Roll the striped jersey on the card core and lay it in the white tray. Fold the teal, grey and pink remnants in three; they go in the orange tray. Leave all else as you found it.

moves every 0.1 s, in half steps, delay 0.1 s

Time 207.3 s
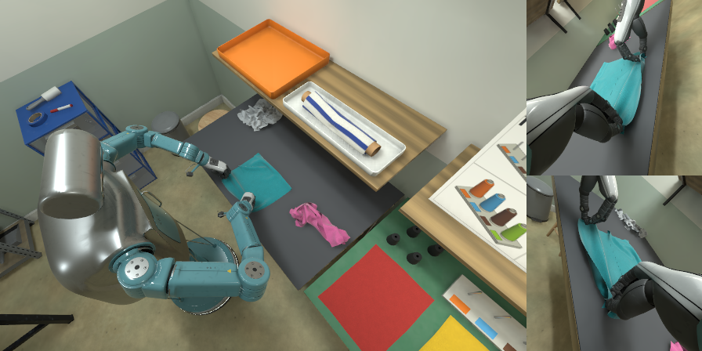C560 R448765361500600500523500597000t515543622i520556624m504555623e466690273 L414761402500600500400500505000t515456622i520446624m505448623e323707432

R500506498t502519492
Ri499486494m500497499
Rt502520491
Ri499485494
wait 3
R500500500500500500500
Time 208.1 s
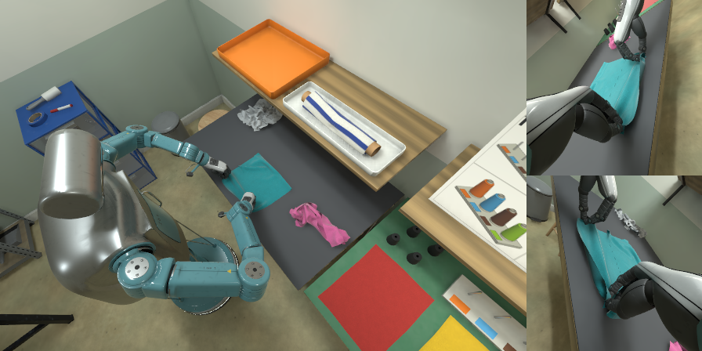C560 R448765361500600500523500597000t515543622i523554624m504553623e466690273 L414761402500600500400500505000t515456622i520446624m505448623e323707432

R498500500
R498498498498498500500i497486494m500497499
R498492498
R500484500
R500482500
R500482500m501497499
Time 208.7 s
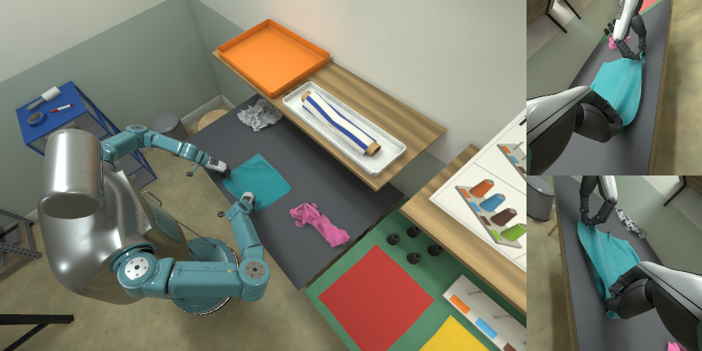C560 R448763361500600500522500598000t514543622i522555624m504553623e466688273 L414761402500600500400500505000t515456622i520446624m505448623e323707432

R500484500
R500488500
hold
hold
